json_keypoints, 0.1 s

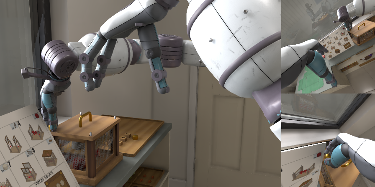R 838 226 189, -3 3 -100, 63 -77 -4, 17, tips 21 39 153, 34 75 155, 9 77 154. L 460 546 410, 0 1 -100, -100 2 0, 119, tips 21 14 152, 30 -130 154, 6 -130 154. Base. Camera 230 1171 543, 30 -93 -23, -95 -31 0
{"right": {"points": [841.8, 221.8, 308.4, 826.4, 240.2, 189.4, 849.9, 211.3, 187.7], "thumb": [20.5, 38.6, 153.2], "index": [34.3, 75.5, 154.6], "middle": [9.3, 77.1, 153.8]}, "left": {"points": [459.8, 545.3, 530.5, 390.0, 547.9, 410.6, 529.0, 544.7, 410.3], "thumb": [21.4, 13.5, 151.9], "index": [29.9, -129.6, 153.6], "middle": [5.8, -130.1, 154.5]}, "base": [0.0, 0.0, 0.000]}

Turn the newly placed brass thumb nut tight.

{"right": {"points": [840.0, 222.7, 309.1, 831.5, 235.8, 189.6, 843.3, 216.3, 188.8], "thumb": [21.1, 42.1, 152.2], "index": [33.8, 73.5, 154.1], "middle": [9.3, 75.6, 153.3]}, "left": {"points": [459.6, 545.4, 530.4, 390.0, 547.8, 410.4, 528.9, 544.6, 410.3]}, "base": [0.1, 0.1, 0.000]}
